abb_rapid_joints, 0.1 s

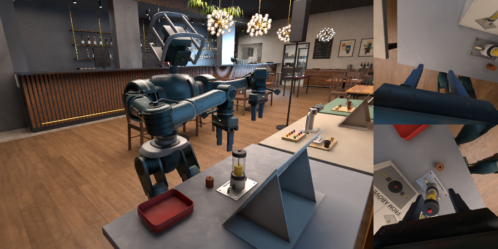R joints 89 25 -81 114 -88 99 20, 368 -45 192, 2 0 -100, -93 36 -2, 62. L joints 105 70 -87 127 -76 100 -123, 343 273 242, 1 0 -100, -2 -100 0, 60. Torso joints 403. Base. Camera 812 -697 512, -68 68 -29, 71 70 -2
T_ROB_R: MoveAbsJ [88.7,24.6,-80.7,113.5,-88.5,98.6,20.2], vmax, fine, tool0;
T_ROB_R: g_MoveTo 62.0;
T_ROB_L: MoveAbsJ [104.6,70.2,-86.8,126.9,-76.0,100.0,-122.9], vmax, fine, tool0;
T_ROB_L: g_MoveTo 60.0;
Set_torso [403.2];
Set_base [0.0,0.0,0.0];

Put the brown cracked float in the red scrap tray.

T_ROB_R: MoveAbsJ [87.9,26.1,-80.5,116.2,-88.8,98.7,-4.2], vmax, fine, tool0;
Set_base [-0.1,0.1,0.0];
